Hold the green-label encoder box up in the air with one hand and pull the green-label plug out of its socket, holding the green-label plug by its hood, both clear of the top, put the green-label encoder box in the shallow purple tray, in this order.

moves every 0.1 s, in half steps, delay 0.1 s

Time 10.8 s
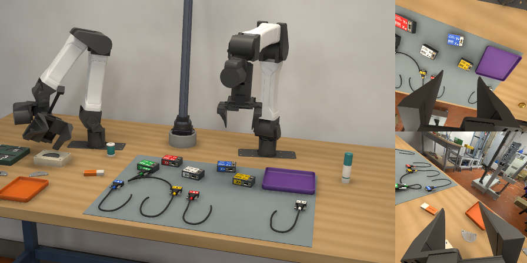C520 R397641627537527411430445454075 L534631621501600499600499491075

hold
R504496498498498502500 L492502501498502502500
R510488497495494508500 L481504504494504501500
R523472492486486517500 L457510509485506504500
R539454488477478528500 L426518516475510507500
R558442486468468537500 L396524517464512512500
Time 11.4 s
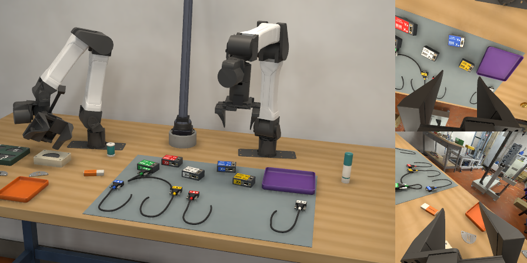C520 R398640627538527412433442453075 L532632623500600498599500488075

R570436483459462544500 L372530516454514515500
R574440482453458547500 L356532511448512519500
R574448482449456549500 L348532508444512520500
R569458479445458548500 L345530502441510522500
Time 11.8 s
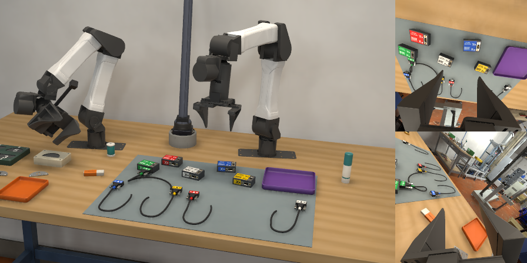C520 R408632624549523416455424453075 L517636630495599484597501475075

R567464477443458546500 L343526501441510524500
R565468475439458546500 L341526501441510526500
R565468473437458546500 L341524501441510528500
R565468473433458545500 L343528499443510528500
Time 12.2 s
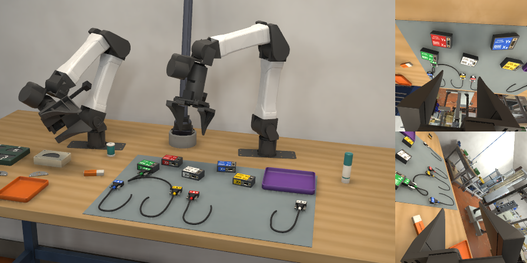C520 R420628622564516425482408466075 L496642635484592463593501463075

R567468477431456545500 L348532494443510528500
R567470477431456543500 L369542484449510527500
R565472479431456543500 L394548475457506524500
R563478479431456541500 L423540468466504520500
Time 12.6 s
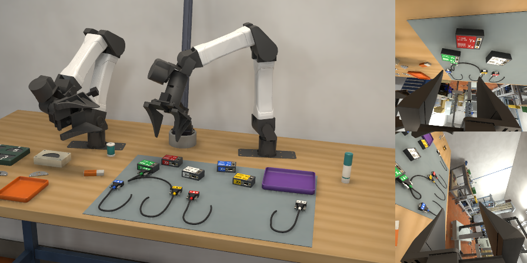C520 R431624619577510437505401491075 L476649638473579446589499454075

R556484480435458539500 L445524470
R548490485444464534500 L462506476482502514500
R535498490457472526500 L474498481
R522506498474480517500
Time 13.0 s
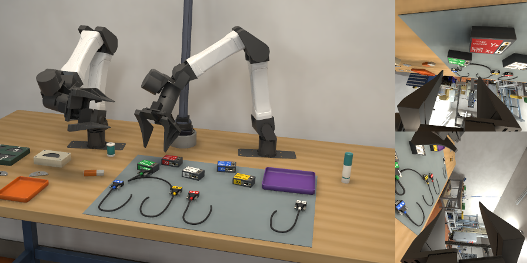C520 R440620615588508452522406524075 L468655635467571437588499452075

R512508501487488511500
hold
hold
hold
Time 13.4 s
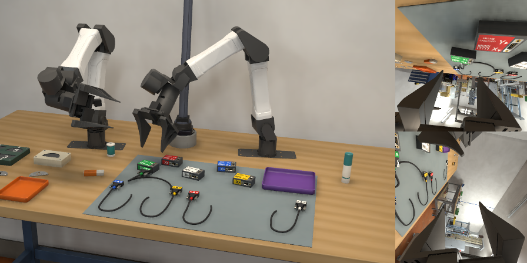C520 R443620614590510458527411537075 L466655635464568436588501452075

L496508496498496502500
L492516495498492504500
L491534489497488506500
L488546485497486508500
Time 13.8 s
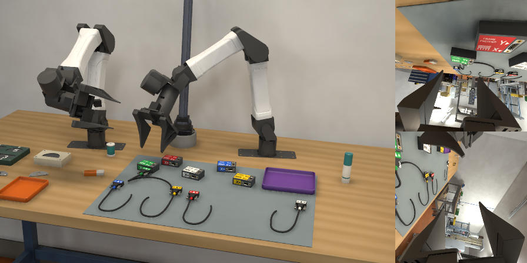C520 R443620615590510459527411537075 L466656635465568436588500452075

L484554482499490508500
L478554482499496508500
L476542481499500508500
L477532486
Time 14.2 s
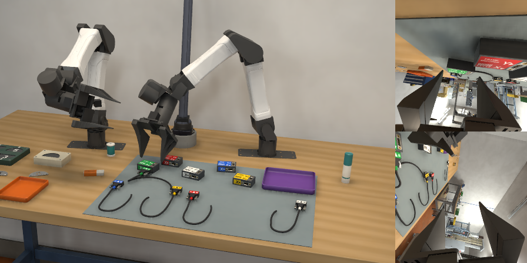C520 R443620615590510459527411537075 L466664633468569435590500456075

hold
L484508496
hold
L492502499500504502474
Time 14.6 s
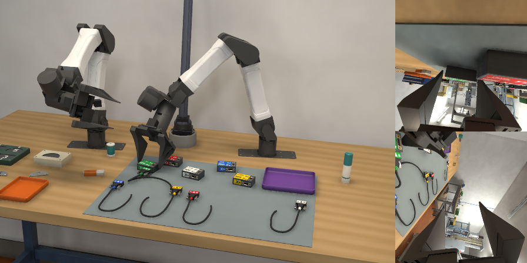C520 R443620615590510459527411537075 L464668631467567434590502456075

L494502499
hold
hold
hold
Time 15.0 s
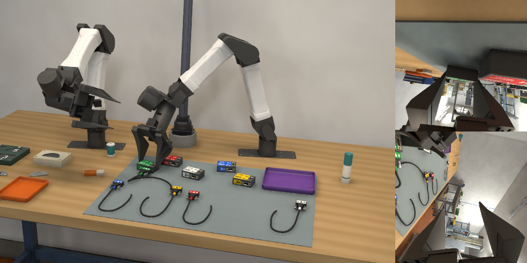C520 R443620615590510459527411537075 L464668631466567434590502456060

hold
R506498501496494502500 L496490500
R514496500489490507500 L498474498502506502500
R526492497478480514500 L503444494500512502500
R541490496470472521500 L509410491500518502500
R553492494461464528500 L520384486498528500500
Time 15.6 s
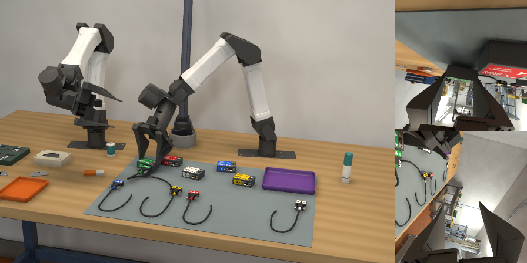C520 R445619614592511463527414543075 L464664630464567435589504455060

R559496494456460534500 L536374480498538498500
R563500493452458537500 L557382474496556496500
R563504495449456541500 L574402468495570493500
R561506496449456543500 L584430467495584491500
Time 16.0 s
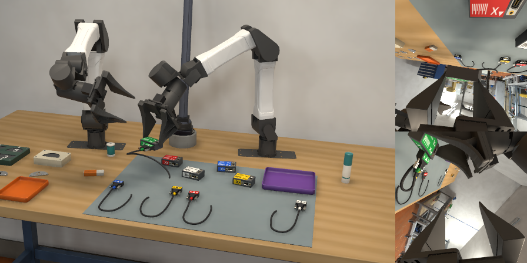C520 R455614611596517479527431568075 L469644625453564439582507443060

R559506496449456543500 L586454467493594493500
R555508496449456545500 L584468469492600495500
R553508496449456545500 L579474474492604497500
R553510494449456545500 L573476480494604501500
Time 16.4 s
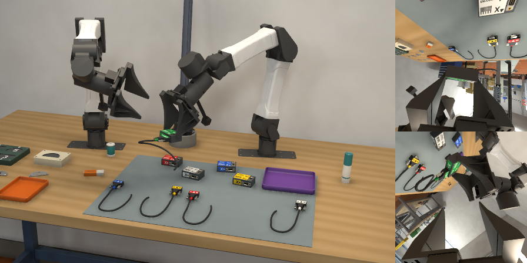C520 R466612608595530494519456588075 L484636615438564455560503420060

R551514495451456545500 L566478487494600503500
R551522495453458545500 L548478499495586506500
R551532495455462541500 L531486511497572506500
R551544497462468538500 L514492522499552506500
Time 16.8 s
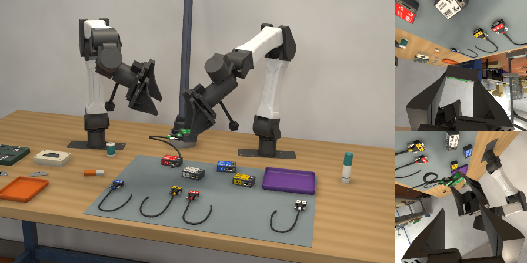C520 R477611607589546505503483598075 L495633608426563478528499404060

R549552497466474533500
R535548494
R519536492482490516500
L495494508
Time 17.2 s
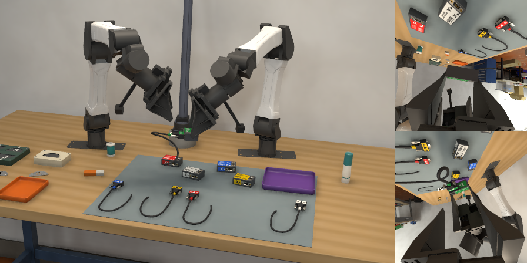C520 R485617608580559510491495599075 L497633610423563490513500401060

R503512488
R501508490
hold
hold
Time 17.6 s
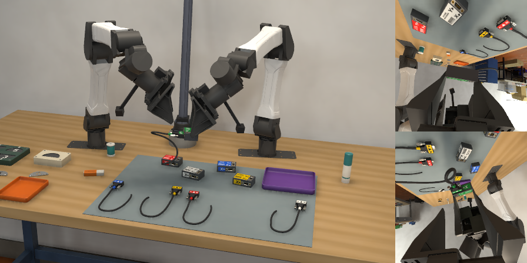C520 R485618607579561509490498600075 L497633611423563491512500401060

hold
R505510492492500501500
R509518491486498499500
R519532488478496498500
R530540481470496495500
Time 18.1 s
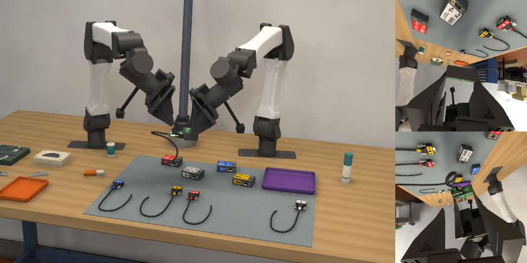C520 R486620608578561509490499599075 L497633611423563491512500401060

R537548476470498495500
R537548472476500495500
R531534471
R523518472
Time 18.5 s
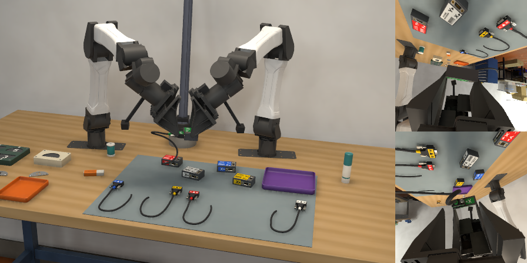C520 R489629608579562506487507599075 L497633611423563491512500401060

R516508480
R510506485
hold
R503504492498504500500
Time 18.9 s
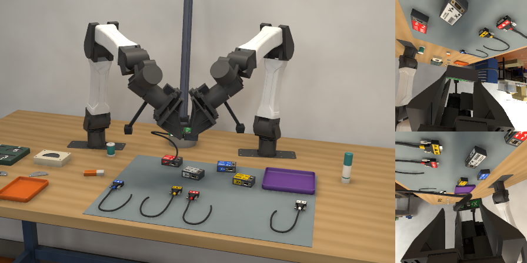C520 R492630606580560503488511599075 L497633611423563491512500401060

hold
hold
R502498496498502500468
R502496498
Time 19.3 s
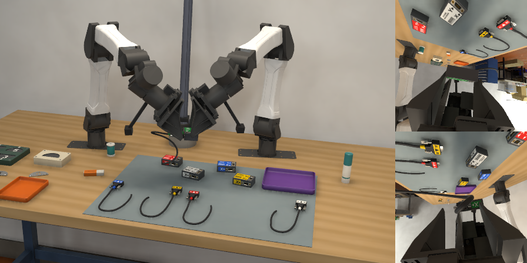C520 R492630606580560503488511599075 L497633611423563491512500401060

R502496498498502500460
R500496498498502500468
hold
hold
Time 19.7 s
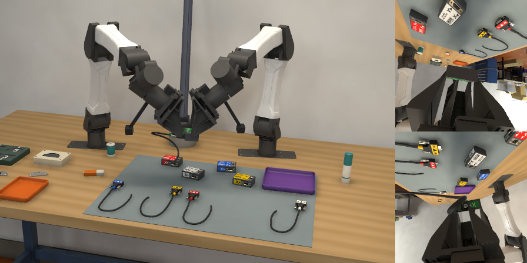C520 R492630606580560503488511599028 L497633610423563490512499401060

R499498492496504500500 L495496506
R491502489498506504500 L502500504502502500500
R479508486497510510500 L510506505504500496500
R468516482498514516500 L519516506507496491500
R454524481500518522500 L529524507509492487500
R440532476499522526500 L541532508512488481500
R428538474501526532500 L551540512515486475500
R420544473502530536500 L563548515517482470500
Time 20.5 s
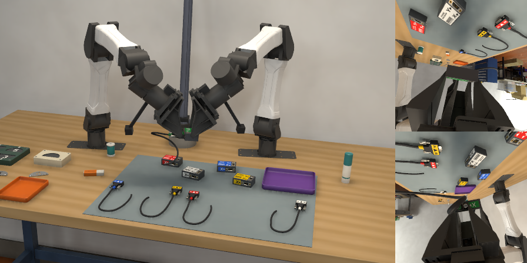C520 R491631605579561502490511599028 L498633609423563490513499401060

R430538480502526534500 L561546515517482470500
R453524489 L549538509513484475500
L542532506510486479500
L530524505
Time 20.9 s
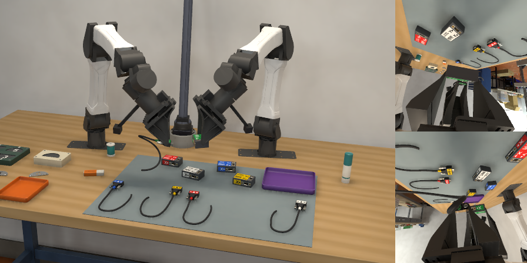C520 R481636601569572493500510600028 L505639611432572489520504402060

hold
L512510503
hold
L506504503502498496500
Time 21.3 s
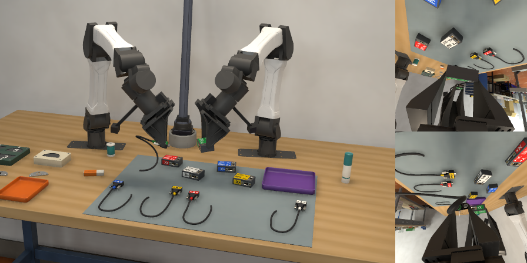C520 R480637601567573492501510600028 L508642611436576488524505403060

R496502504 L508504501502496496500
R495504508502504502500 L516506502502488498500
R496506516504506500500 L534506500500478498500
R497506528504510500500 L559508498498460500500
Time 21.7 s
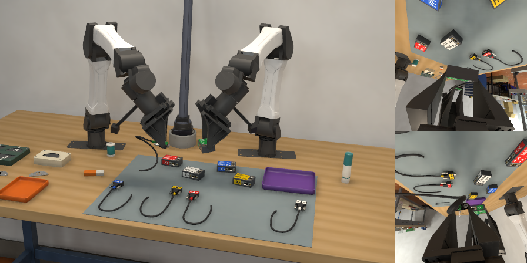C520 R480637602567574492501509600028 L510642612437577488525505403060

R500508540504514498500 L581506491494442501500
R502512555506518497500 L600508487490428501500
R505520563507522495500 L613508482488418503500
R505530565507524493500 L619508479488412503500
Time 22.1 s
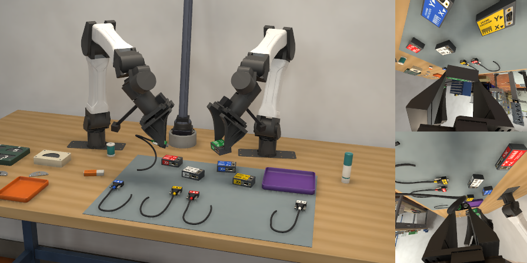C520 R479639610566574493505505600028 L522644613443577472548504412060

R508542557507524493500 L623508479486410502500
R508552541503522492500 L623508479486410502500
R510558521501520492500 L625508481486410502500
R510564505 L626508483488410503500
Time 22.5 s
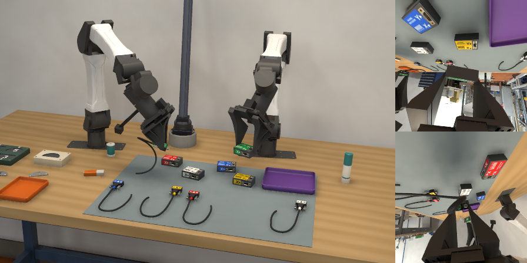C520 R479647621566574492513499599028 L540646612459575447580501439060

R511560491 L626508485488410503500
R512554483 L626512487486412502500
R512546481 L620524489486416502500
R512534481 L606544487486422502500
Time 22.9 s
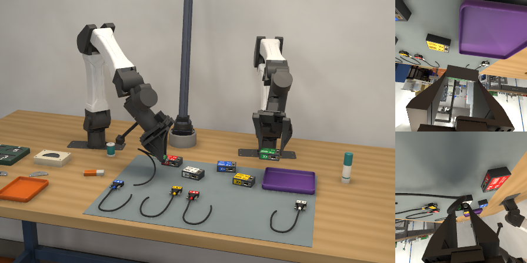C520 R478658623566574490517497598028 L559649611485572432598499478060

R512520483 L586556487486432500500
L558554482486450500500
L537536478
L521512474484480498500
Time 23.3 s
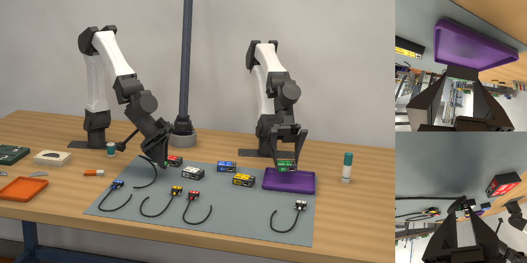C520 R479661622568573488518499598028 L570660613506572431600500508060

hold
hold
hold
R501512494 L501500486490496503500
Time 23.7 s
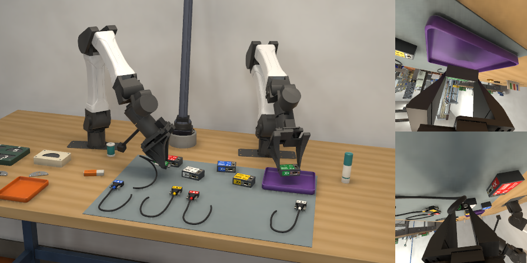C520 R480661622568572488518500598028 L572661611510569429599500513060

R501522494 L497510488487498507500
R500528496 L497518490487500509500
R503526494 L495520487
R505520492 L494512483487502507500
